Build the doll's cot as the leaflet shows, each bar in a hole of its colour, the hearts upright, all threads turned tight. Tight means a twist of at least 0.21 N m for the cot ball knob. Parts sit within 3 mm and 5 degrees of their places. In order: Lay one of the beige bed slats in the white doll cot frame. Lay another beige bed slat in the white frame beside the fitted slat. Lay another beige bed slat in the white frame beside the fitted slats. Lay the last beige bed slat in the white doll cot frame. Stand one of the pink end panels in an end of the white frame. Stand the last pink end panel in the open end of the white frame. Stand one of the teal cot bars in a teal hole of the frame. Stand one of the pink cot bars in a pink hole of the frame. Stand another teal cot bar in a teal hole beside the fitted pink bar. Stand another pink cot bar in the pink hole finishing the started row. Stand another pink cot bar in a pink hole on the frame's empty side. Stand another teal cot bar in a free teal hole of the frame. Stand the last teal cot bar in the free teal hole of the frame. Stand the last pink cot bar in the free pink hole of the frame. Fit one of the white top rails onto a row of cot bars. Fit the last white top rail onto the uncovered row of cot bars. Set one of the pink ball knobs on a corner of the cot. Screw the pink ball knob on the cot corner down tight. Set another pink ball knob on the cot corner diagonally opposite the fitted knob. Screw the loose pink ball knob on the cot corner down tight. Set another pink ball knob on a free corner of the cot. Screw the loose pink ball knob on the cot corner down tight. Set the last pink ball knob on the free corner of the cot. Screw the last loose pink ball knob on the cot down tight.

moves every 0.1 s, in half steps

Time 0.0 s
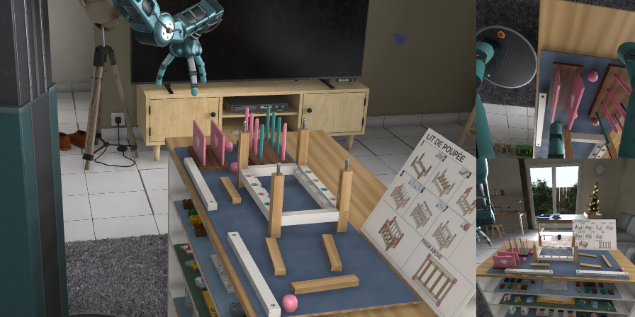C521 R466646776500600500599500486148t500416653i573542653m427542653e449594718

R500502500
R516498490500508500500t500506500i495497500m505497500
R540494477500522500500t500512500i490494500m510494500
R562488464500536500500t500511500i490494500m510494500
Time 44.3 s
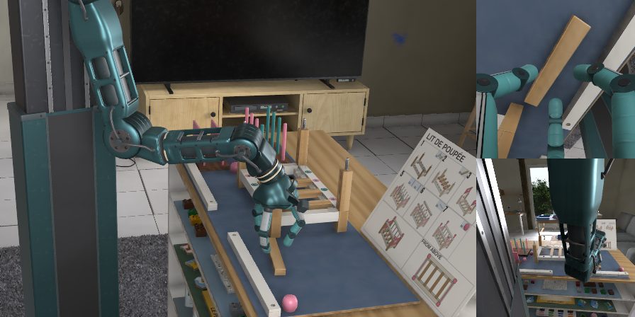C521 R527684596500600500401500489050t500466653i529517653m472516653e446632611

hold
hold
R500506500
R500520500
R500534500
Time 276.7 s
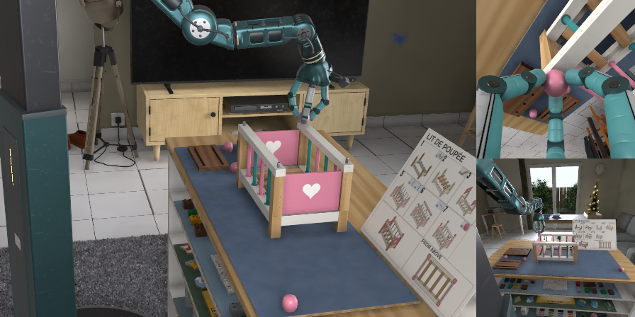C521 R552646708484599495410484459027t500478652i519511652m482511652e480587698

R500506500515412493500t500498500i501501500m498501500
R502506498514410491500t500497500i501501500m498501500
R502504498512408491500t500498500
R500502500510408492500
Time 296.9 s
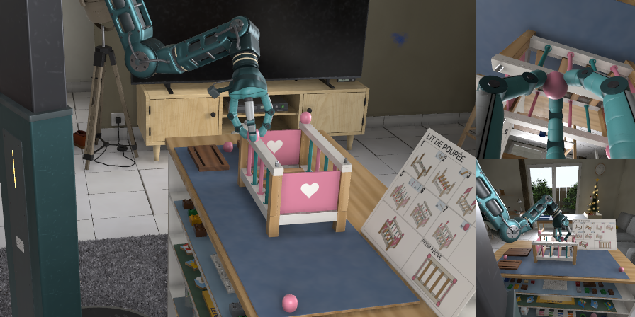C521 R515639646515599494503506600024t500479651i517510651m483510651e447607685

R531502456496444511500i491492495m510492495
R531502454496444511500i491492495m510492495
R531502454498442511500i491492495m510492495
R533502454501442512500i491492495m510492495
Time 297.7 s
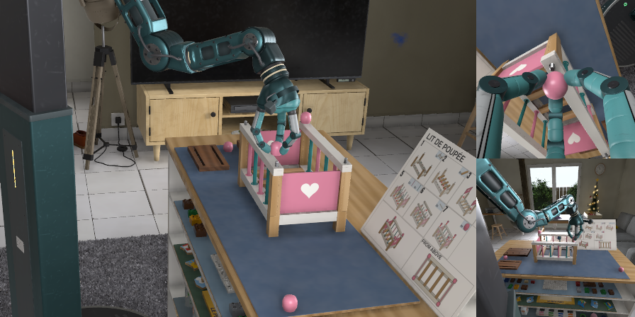C521 R528640627501600500429501571024t500479651i517510651m483510652e459599671

R506516490500486502500i491492495m510492495
R503508497500494500500i491492495m509492495
Ri491492495m509492494
Ri491492495m510492494
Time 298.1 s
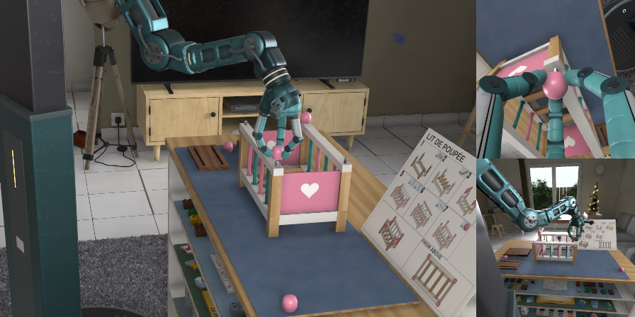C521 R529642626500600500424500565024t500479651i517510651m483510651e460598670

Ri491492495m509492495
Ri491492495m509492495
R500504500i491492495m509492495
R498506500i491492495m509492495
R498510498i491492495m509492495
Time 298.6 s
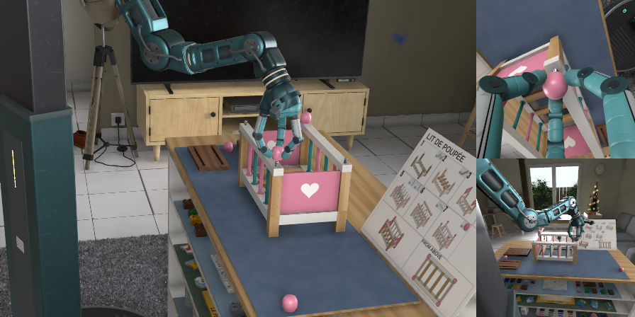C521 R529643626501600500425500566024t500479651i517510651m483510651e459598670

R500510498i491492495m509492495
R500510498i491491495m509492495
R500510500i491491495m509492495
R500512500i491491495m509492495
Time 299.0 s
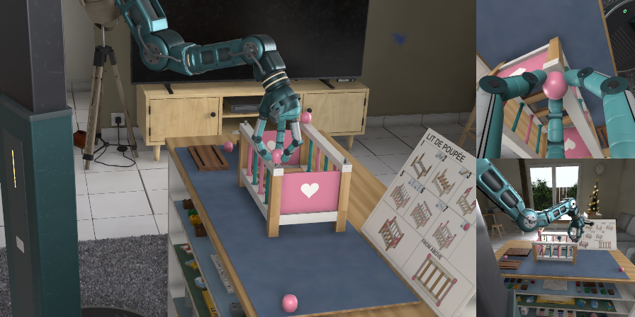C521 R529644626500600500425500566024t500479651i517510651m483510651e459598670

R500512500i491491495m509492495
R500512500500502500500i491491495m509492495
R500508500500514500500i491491495m509492495
R500504502500532500500i491491495m509492495
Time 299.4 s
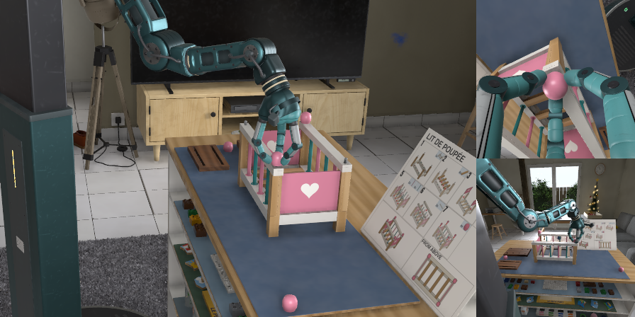C521 R529646626501600500427500569024t500479651i517510651m483510651e459598670

R500504502500564502500i491491495m509492495
R500506502500592502500i491491495m509492495
R500506502500606500500i492491495m509492495
R500504502500610500500i492491495m509492495
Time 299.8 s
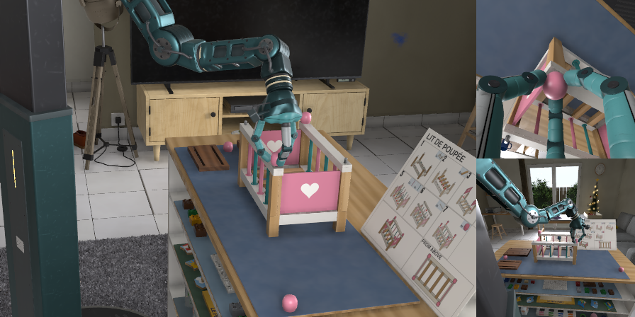C521 R529646626501600500480500598024t500479651i517510651m483510651e466594671

R500504502500610502500i492491495m509492495
R502504502500608502500t500509496i492491495m509492495
R502504502500590502500i492491495m509492495
R500504502500572500500i492491495m508492495
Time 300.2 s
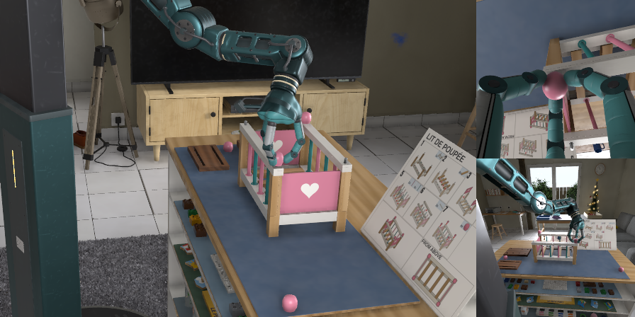C521 R529646626500600500553500585024t500479651i517510651m483510651e479581667

R502504500500564500500i492491495m508492495
R502504500500548502500i492491495m509491495
R500504502500524502500i492491495m509492495
Ri492491495m509491495
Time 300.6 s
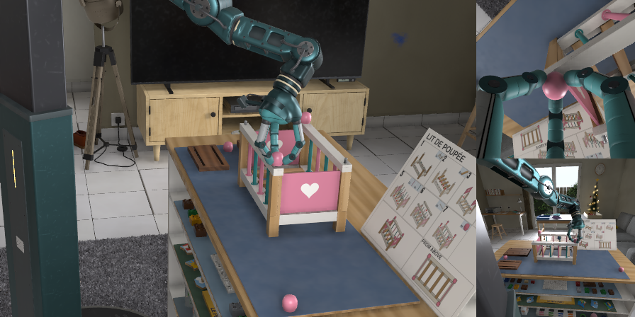C521 R529646626500600499579500561024t500479651i517510651m482510651e487568663

Ri492491495m509491495
Ri492491495m509491495
R500504500502496500500t500504498i496496498m504496498
R500504500503492497500t500499500i500500501m501500500
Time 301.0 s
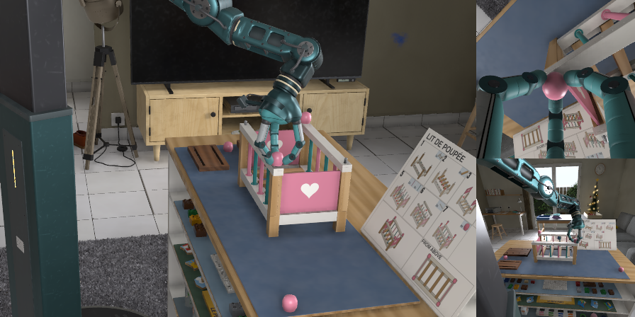C521 R529646626500600500578500562024t500479651i517510651m482510651e486569663

R500504500505474497500i501500500m499500500
R500504500512442497500t500499500i501501500m499501500
R500504498516418497500t500498500i502501500m499501500
R502504498515402493500t500499500i502501500
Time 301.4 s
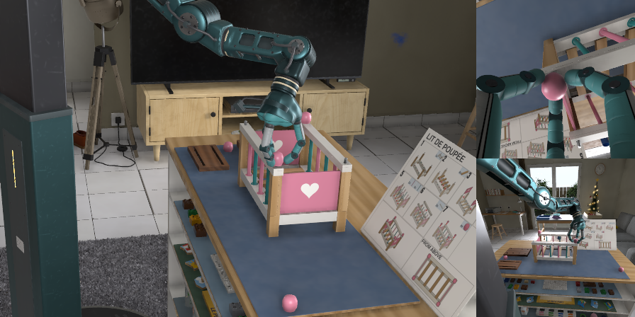C521 R529646626501600509549492587029t500476652i519511651m480511652e479580665

R500502498514392491500
R500502498511386494500
R502502500505384495500
R502502502502384498500
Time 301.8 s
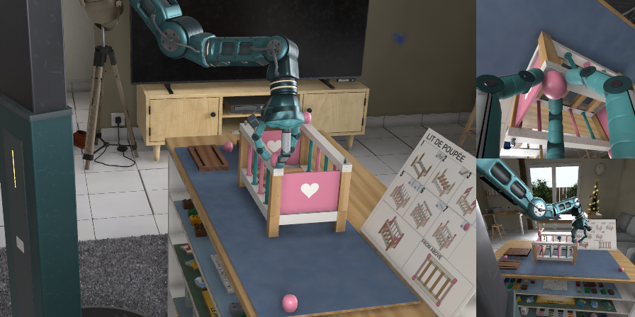C521 R529646626495599516469484593031t500475652i520512651m480511652e469589666

R500502500500392500500
R500502500498428498500t500501499
hold
R500502498500496500500
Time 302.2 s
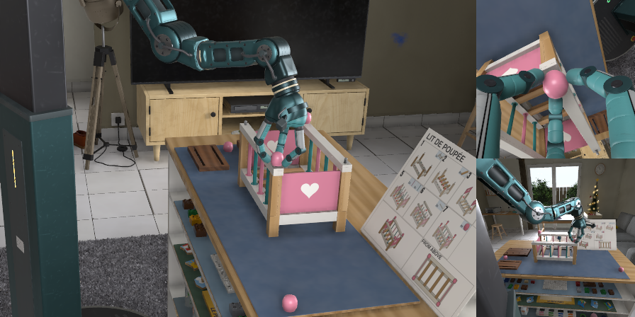C521 R529646626488599510425485565030t500476651i520512651m480511652e466591665

hold
hold
Rt500499502i500500501m500500501
Rt500501502i498499501m503498501
Rt500502501
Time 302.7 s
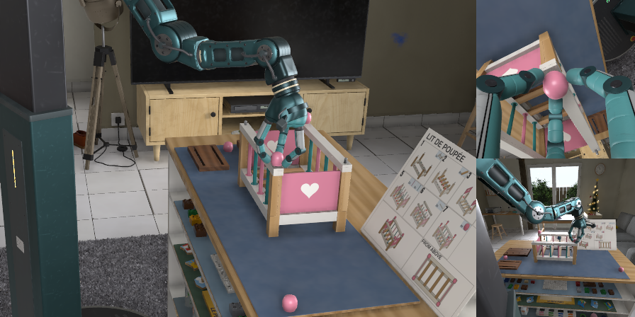C521 R529646626488599510425484565030t500476652i520512652m480511653e466591665

Rt500505500i497498500
Rt500503499i496498499m504498498
Rt500507497i491495496m509495495
R498504500500504500500t500509496i489494494m512493494
R500504500500530500500t500507497i491495496m509495496
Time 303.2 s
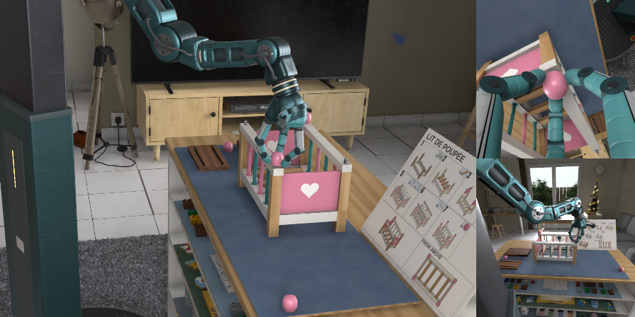C521 R529646626488599510426484565026t500478652i518511652m483510652e466591665

R500502498500562500500
R498502498500590500500i492496496
R498502498500608502500
R498502500500614502500m510494495
